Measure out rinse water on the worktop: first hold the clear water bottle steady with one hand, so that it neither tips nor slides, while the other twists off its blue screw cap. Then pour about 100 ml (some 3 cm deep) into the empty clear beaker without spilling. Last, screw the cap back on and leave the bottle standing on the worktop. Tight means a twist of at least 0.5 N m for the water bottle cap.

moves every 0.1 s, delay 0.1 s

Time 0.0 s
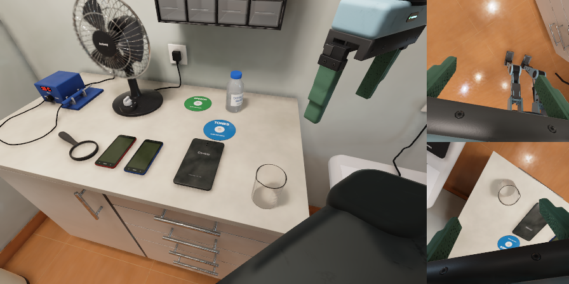C544 R546542311501600500414501449110e618503290 L383549254500600501586500551110e385494177

hold
Le503497500
Le507492501
Le510488501
R500500501500501500482 L501500500501500500460e509489500
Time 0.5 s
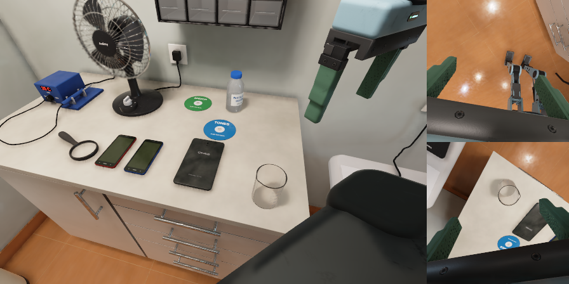C544 R546542311501600500414501449110e618503290 L383549254500600501586500551110e388491177

R499502504500504502500 L502503500502501499500e501499496
R497504509499509504500 L502506499504502499500e493510491
R494508515498516506500 L504511498508504498500e489518483
R492510521498523507500 L506514497511505497500
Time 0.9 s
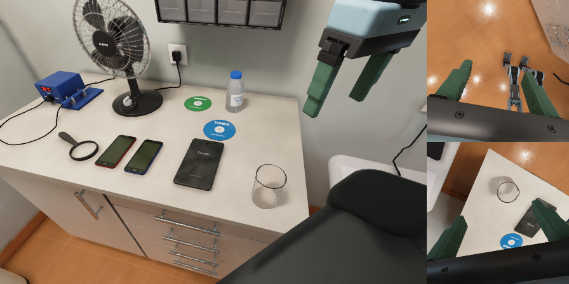C544 R544545316494600499406494466092e618505291 L385553254502599510588493547070e386494172

R491512526497528510500 L508517496513506496500
R490514530495532511500 L508519496515507496500
R490515532493533512500 L509520497516508496500
R489515532492532512500 L509519497517508496500
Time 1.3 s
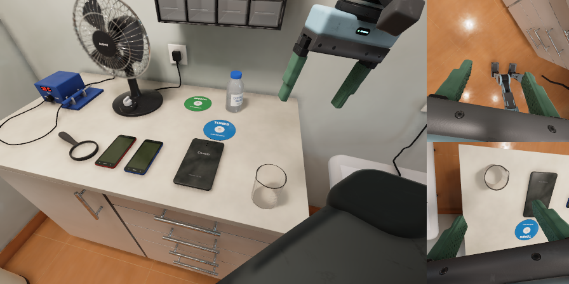C544 R540550327479598497403479508092e619509294 L388560252509595528591480536070e379510160

R490514531491531511500 L509518496516507496500
R491513529491529510500 L509517496514507496500
R492511526492526509500 L509515497512506497500
R492510523492522508500 L508513499511506497500
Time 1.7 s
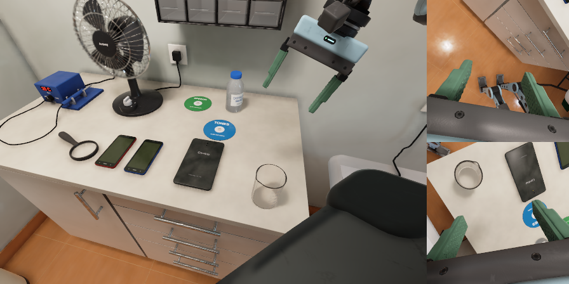C544 R537556340463593497420469551092e619513297 L392567251518586547593469520070e374542151

R493509521492520508500 L508512499510505497500
R492511525491523510500 L511511501508505498500
R491512529489527511500 L516509505506506500500e504527505
R493511525490523509500 L517504510503506501500
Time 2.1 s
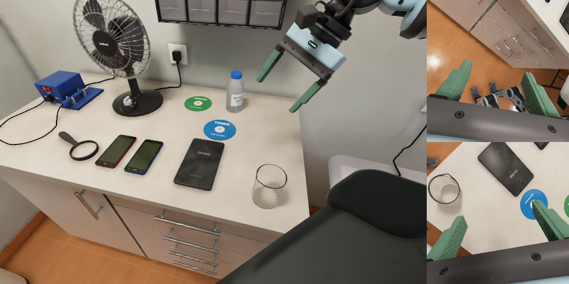C544 R532561352448585500452470583092e618515300 L398572252526579556593465507070e375568155

R495507517494515507500 L513501511500504501500
R496505513496511505500 L511499509498503502500e492474505
R497504511496510505500 L511499508498503502500
R497504511496510505500 L510498509498502501500
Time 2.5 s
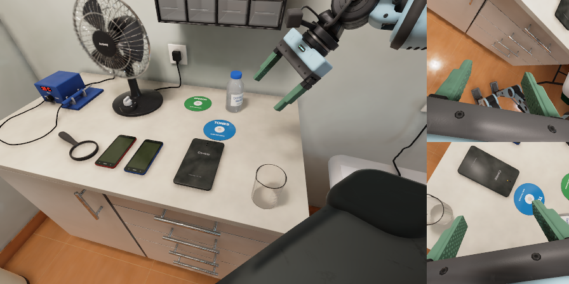C544 R531563357442582504468473591092e618517302 L402572256526581553595468503070e372559158

R497506512496510505500 L510498510498502501500e493509527
R495506516495513506500 L514497514496503503500
R494507519494516507500 L519495518495504504500
R495508521494517508500 L521494521494504505500
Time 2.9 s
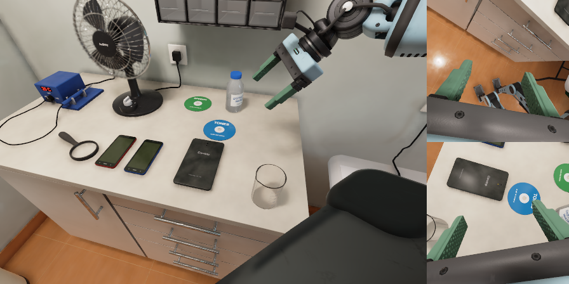C544 R529566364437577510489478597092e617518303 L408571261525584547596471501070e369566176

R494510524493519510500 L524493524492504506500
R493511530492524513500 L530491529491506507500e502490578
R492512535493528515500 L534489533490507508500e505472574
R493513537495529516500 L535489533489507508500e509459566
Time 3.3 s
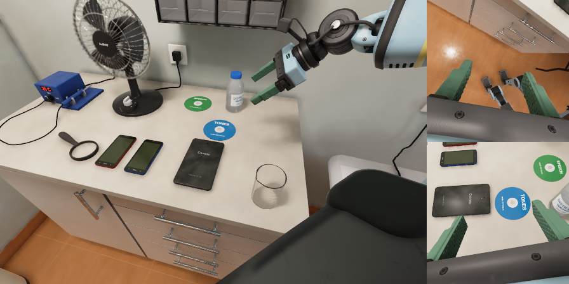C544 R526571378429565529531492595092e615519306 L423566275518593531598482495070e370562208

R493513536498530516500 L535489532489507508500e515454559
R493513536501530515500 L535490532490507508500e521452553
R493512536504530513500 L533490532490507507500e526450547
R495513535505530511500 L531491531490506507500e530451541
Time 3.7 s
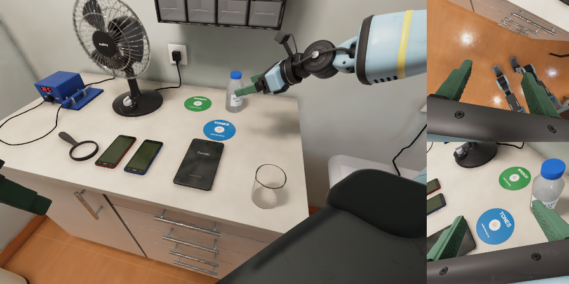C544 R523577392435551557566501575092e605512311 L436563287510598516599492488070e378541232

R496512532507529509500 L530491529491506506500e534454536
R498510529509527506500e441485521 L528491526492506506500e535460531
R500509524508523503500e455499518 L522493521493504505500e532468523
R501506516506517501500e472505513 L516495515495503503500e524478515
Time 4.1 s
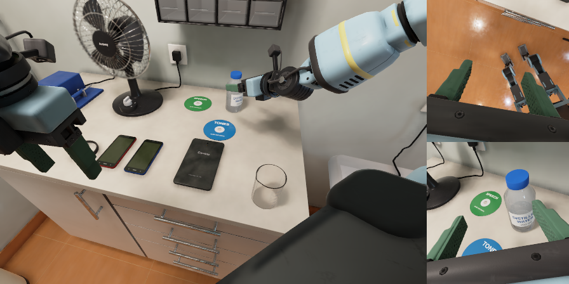C544 R523581406461536585591502541092e582505320 L448559299501600501598499481070e394523245

R500504509504511500500e485506508 L509497508498502502500
R500502503502505499500e494504504 L504499503
hold
hold
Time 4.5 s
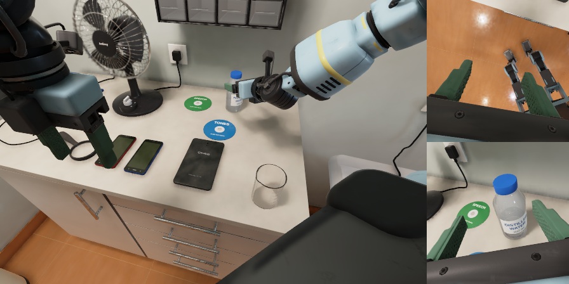C544 R523582408467534588594500535092e578507322 L450558301499600500598501480070e398520248

hold
hold
R501504503e506509503
R503510508e511518506
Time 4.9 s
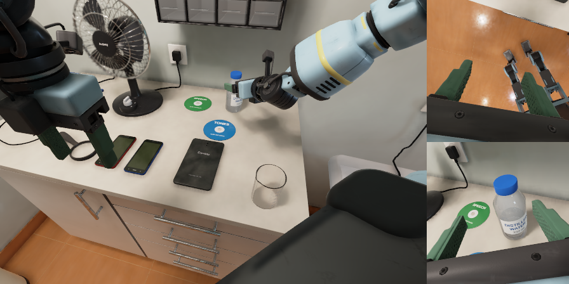C544 R523582408467534588594500535092e579508323 L450558301500600500598500480070e398520248

R505520515e513529510
R504526521e507535513
R499530528e492534515
R493530531e480532516
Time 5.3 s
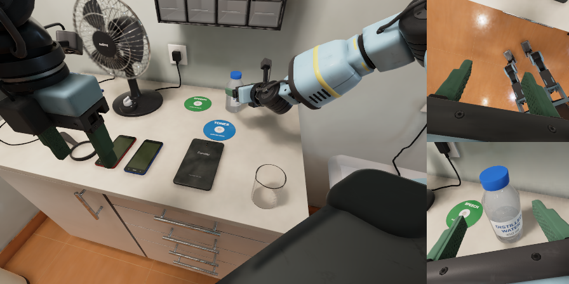C544 R524592417467534588594500535092e580521328 L450558301500600500598500480070e397520248

R489526530500500501500 L499500500
R490519526
R493513518
R495507510
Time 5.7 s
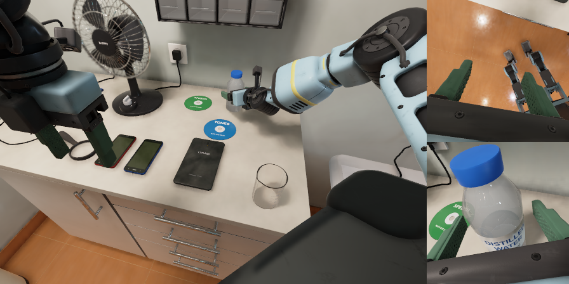C544 R521601428467534588594500535092e572532332 L450557300500600500598500480070e398520247

R497503504
hold
R500500500
hold
R500500500500500500492
hold
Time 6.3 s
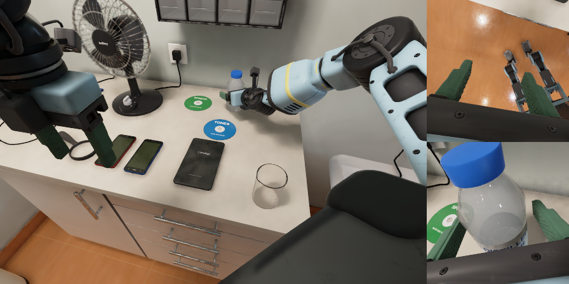C544 R520602429467534588594500535085e571533333 L450558300500600500598500480070e398520247

hold
R500500500500500500492
hold
R500500500500500500492
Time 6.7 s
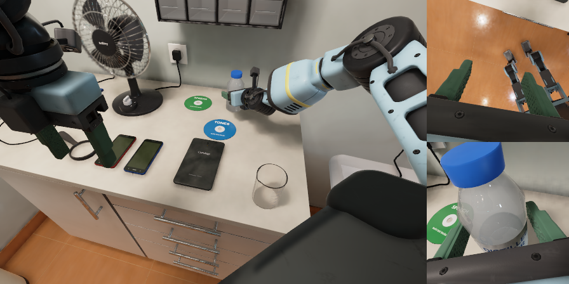C544 R520602429467534588594500535069e571533333 L450558300500600500598500480070e398520247

hold
R500500500500500500492
hold
R500500500500500500492
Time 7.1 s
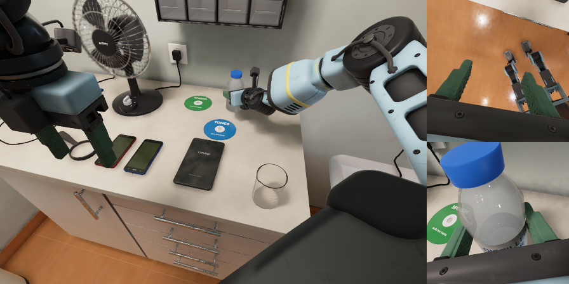C544 R520602429467534588594500535064e571533333 L450557300500600500598500480070e398520247

hold
R500500500500500500492
R500499500
R500494500
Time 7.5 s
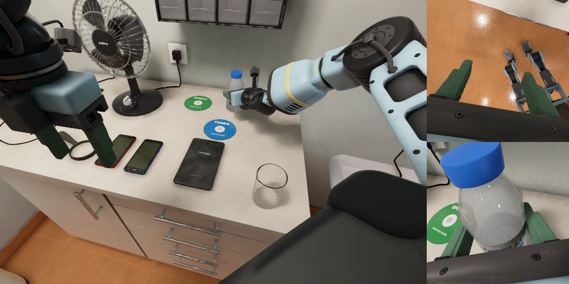C544 R520602429467534588594500535062e571533333 L450558300500600500598500480070e398520247

R500486501
R500475501
R500470499
R500473500e507484494
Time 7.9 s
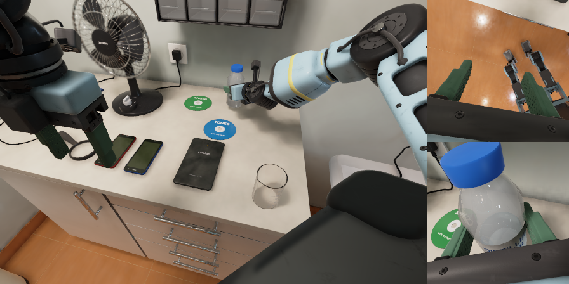C544 R520593429467534588594500535062e572526331 L450557300500600500598500480070e398520247

R499481500e507492497
R500491501
hold
R500499500
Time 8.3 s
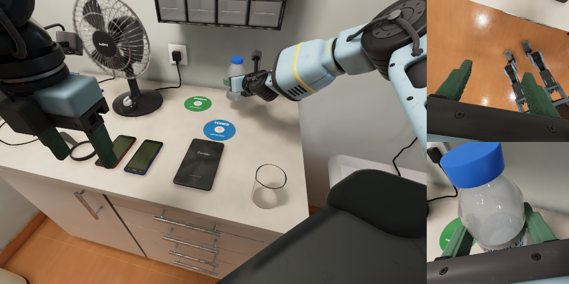C544 R520589429467534588594500535062e574525330 L450559301500600500598500480070e397521248

hold
hold
hold
R497499494500498500500 L501500501
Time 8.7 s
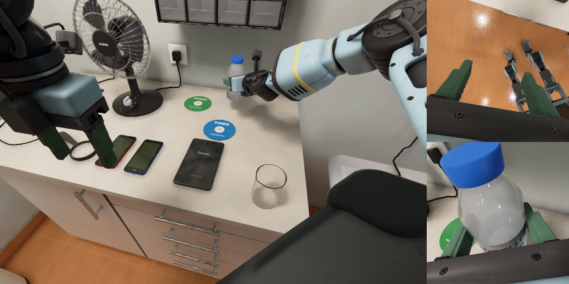C544 R520589429467534588594500535062e574525331 L450558301500600500598500480070e397520248

R493499486500495500500 L503501502
R488498475500492500500 L505502502500501500500
R484498466500488500500 L507502503500502500500
R479498457500484500500 L509503505500502500500
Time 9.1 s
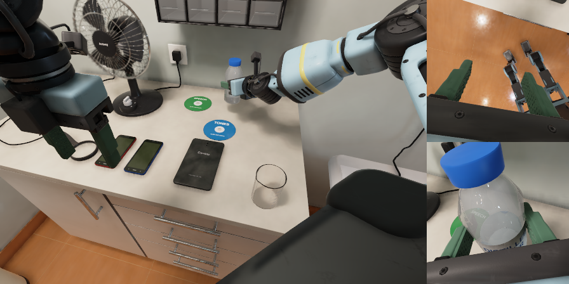C544 R514588417454534582587500549062e580524329 L452559302500600500598500478070e399521249

R476499451500482500500 L510503506500502500500
R475499448501481500500 L510504506500502500500
R475499447501481500500 L510504506500502500500
R475500447500481500500 L511504505500502500500
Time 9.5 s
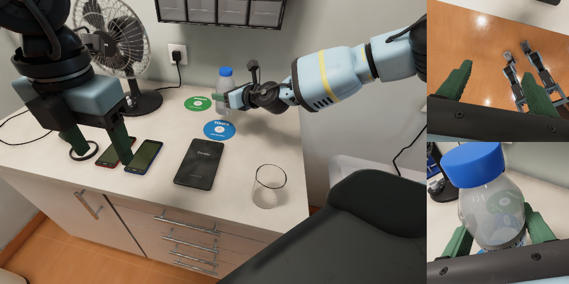C544 R504588398436534569573500568062e591525325 L456561305500600500597500476070e403521252

R475501446500481500500 L511503505500502500500
R475501446500481500500 L510504506500502500500
R476502446500481500500 L510504506500503500500
R476503446500481500500 L510504506
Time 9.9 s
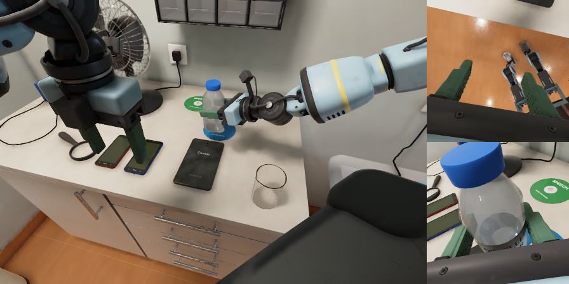C544 R492589371418534546549500587062e597528323 L461562308500600500596500472070e407522255

R476503445500481500500 L510503506500502500500
R476503445500481500500 L510503506500502500500
R477503445499481500500 L511504506500502499500
R478504446499481500500 L511504506500502499500
